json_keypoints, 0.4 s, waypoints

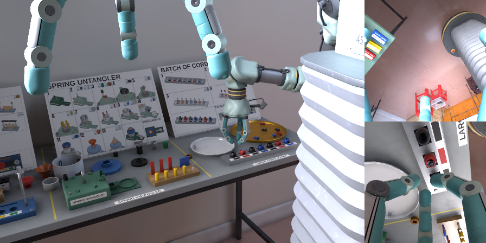R 212 -500 70, 0 0 -100, 53 85 0, 16, tips 0 -16 147, 14 8 147, -14 8 147. L 538 260 497, 0 0 -100, 0 -100 0, 142, tips 0 82 147, 71 -41 147, -71 -41 147. Base. Camera 536 581 553, -12 -93 -34, -99 15 -5
{"right": {"points": [210.9, -500.2, 189.7, 201.8, -515.3, 69.6, 221.2, -484.6, 69.8], "thumb": [0.0, -16.3, 146.9], "index": [14.2, 8.3, 146.7], "middle": [-13.7, 7.8, 146.5]}, "left": {"points": [538.3, 260.3, 616.7, 538.1, 179.3, 496.7, 538.1, 341.4, 496.7], "thumb": [0.0, 82.0, 146.6], "index": [71.1, -41.1, 146.5], "middle": [-71.1, -41.0, 146.5]}, "base": [0.0, 0.0, 0.000]}

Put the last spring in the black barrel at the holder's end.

{"right": {"points": [245.2, -527.1, 189.7, 227.3, -530.1, 69.6, 263.4, -524.3, 69.7], "thumb": [0.0, -16.2, 146.9], "index": [14.5, 8.6, 146.7], "middle": [-13.9, 8.1, 146.7]}, "left": {"points": [538.5, 260.4, 616.6, 538.3, 179.2, 496.6, 538.3, 341.3, 496.5]}, "base": [-0.1, 0.0, 0.001]}
